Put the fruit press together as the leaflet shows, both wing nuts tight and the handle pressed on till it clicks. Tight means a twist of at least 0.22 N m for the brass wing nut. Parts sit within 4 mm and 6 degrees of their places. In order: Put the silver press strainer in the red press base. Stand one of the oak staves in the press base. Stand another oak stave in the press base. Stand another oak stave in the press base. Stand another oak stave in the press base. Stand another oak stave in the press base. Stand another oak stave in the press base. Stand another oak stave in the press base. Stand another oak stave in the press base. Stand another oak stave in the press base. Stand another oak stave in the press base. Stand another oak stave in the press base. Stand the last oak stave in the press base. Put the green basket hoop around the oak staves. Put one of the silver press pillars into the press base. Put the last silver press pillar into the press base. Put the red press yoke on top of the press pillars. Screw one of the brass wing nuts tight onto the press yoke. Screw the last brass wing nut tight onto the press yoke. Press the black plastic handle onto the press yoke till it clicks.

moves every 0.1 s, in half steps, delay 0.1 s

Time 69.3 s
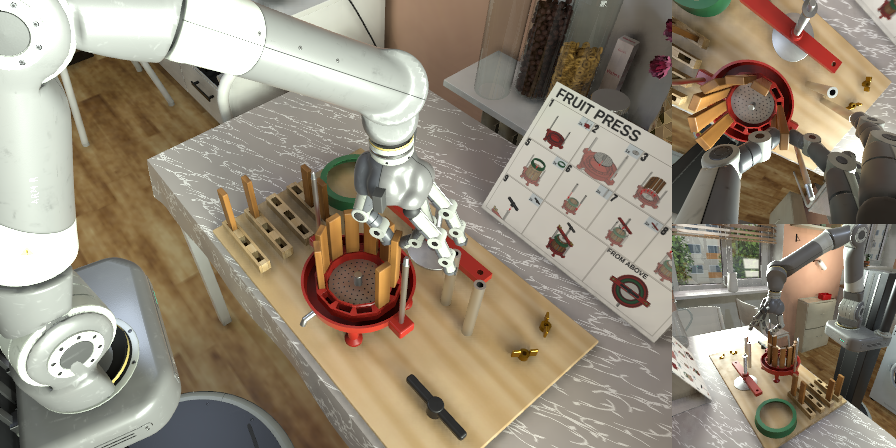C549 R515668385507600496592492461006t500484675i530595676m500513677r470594676e428552357

hold
hold
hold
hold
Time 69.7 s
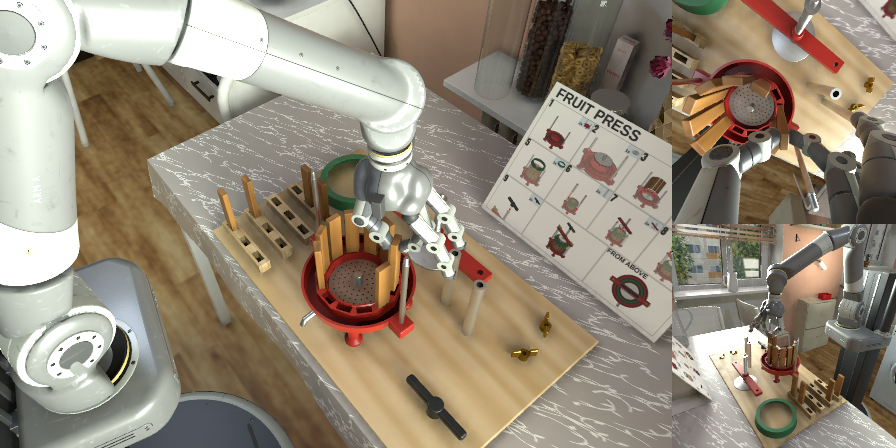C549 R515669385508600497592491461006t500484675i530595676m500513677r470594676e428552357

R499506501
R500512503
R500522503
R500530500
R500532500
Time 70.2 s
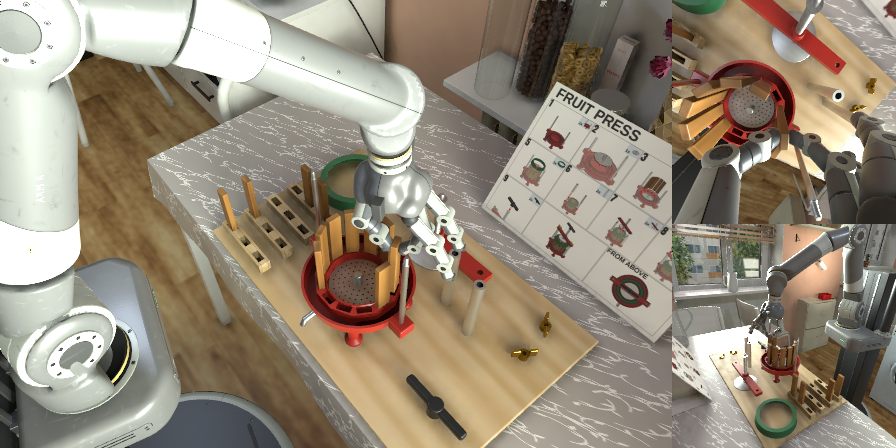C549 R515672386508600496592491461006t500484675i530595676m500513677r470594676e430553359

R500526500
R500514500
hold
hold
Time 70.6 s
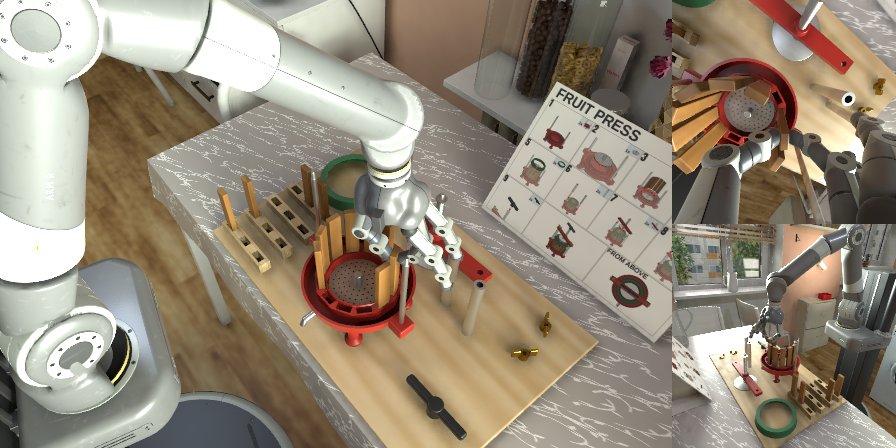C549 R515677386508600496592492461006t500484675i530595676m500513677r470594676e431554360

Rt500513495m500479491
R500498500t500505498m500493497
R500496500t500499500m500501500
R500492500t500498500m500502500
R500470500t500497500m500503500
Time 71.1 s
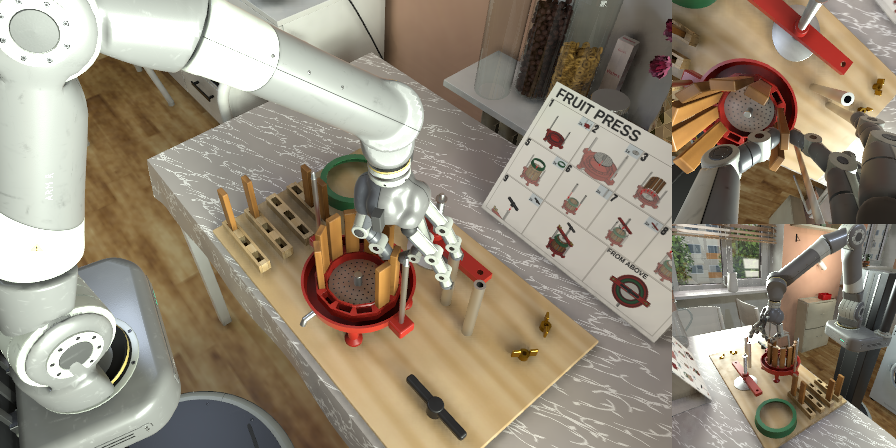C549 R515676386508600497592491461010t500483675i530595676m500516678r470594676e431554360

R499446504500498500500t500496500m500503500
R496426521500492500500t500492500i500514493m500507500r500514493
R491422544500482500500t500494500i500520489r500517491
R481444577500470500500i500522486r500521488
